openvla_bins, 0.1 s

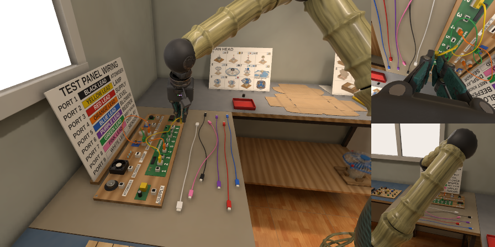R -15 -33 672, 0 63 77, -100 -6 5, 7. Camera 462, 0 -86 -51

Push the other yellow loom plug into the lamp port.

114 132 120 105 129 129 0
